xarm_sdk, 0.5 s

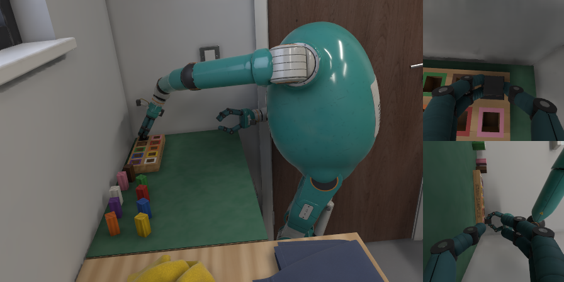R 367 -29 887, 75 66 2, -2 -1 100, 23, tips 0 -20 146, 12 19 147, -12 20 147. L 694 83 867, 49 23 -84, 44 -90 1, 23, tips 0 20 145, 12 -20 146, -12 -20 146. Base. Camera -184 1209 1415, 40 -82 -41, -91 -40 -10
right.set_servo_cartesian([367.2, -28.8, 886.9, 89.0, 0.2, 131.4])
right.set_gripper_position(154)
right.move_thumb(0.0, -20.5, 145.5)
right.move_index(11.5, 19.4, 146.7)
right.move_middle(-11.5, 19.5, 147.0)
left.set_servo_cartesian([694.4, 82.7, 866.7, 179.3, -33.1, 26.5])
left.set_gripper_position(154)
left.move_thumb(0.0, 20.1, 145.0)
left.move_index(11.5, -19.9, 146.3)
left.move_middle(-11.5, -20.0, 146.5)
base.move(0.0, 0.0, 0.0)

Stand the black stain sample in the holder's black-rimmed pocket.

right.set_servo_cartesian([367.0, -28.7, 887.0, 89.0, 0.2, 131.4])
right.move_thumb(0.0, -21.0, 146.1)
right.move_index(11.5, 19.7, 146.8)
right.move_middle(-11.5, 19.8, 147.0)
left.set_servo_cartesian([693.9, 82.2, 865.9, 179.3, -33.1, 26.4])
left.set_gripper_position(53)
left.move_thumb(0.0, 7.7, 140.2)
left.move_index(11.5, -10.5, 143.0)
left.move_middle(-11.5, -9.1, 143.3)
base.move(-0.3, 0.1, 0.0)
